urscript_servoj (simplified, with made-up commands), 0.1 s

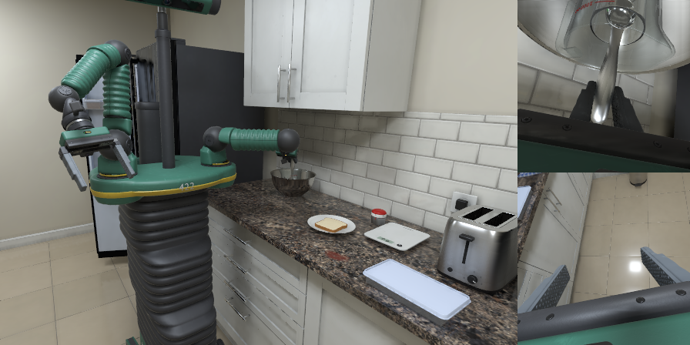R joints 39 -18 -3 144 55 46 86, 382 -277 1231, 64 23 -73, 27 -96 -7, 110. L joints 29 87 -84 124 -43 -42 -59, -49 744 1106, -40 74 -54, -88 -47 1, 26. Torso joints 769. Base. Camera 1200 -400 1429, -79 57 -23, 58 81 2
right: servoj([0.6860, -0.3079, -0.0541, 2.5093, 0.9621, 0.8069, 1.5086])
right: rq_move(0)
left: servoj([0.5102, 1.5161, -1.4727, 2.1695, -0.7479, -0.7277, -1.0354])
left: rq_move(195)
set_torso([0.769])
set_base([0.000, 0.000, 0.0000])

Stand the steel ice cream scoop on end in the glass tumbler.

right: servoj([0.6863, -0.3072, -0.0546, 2.5092, 0.9624, 0.8063, 1.5077])
left: servoj([0.5581, 1.5287, -1.4428, 2.1290, -0.7368, -0.7459, -1.0413])
left: rq_move(255)
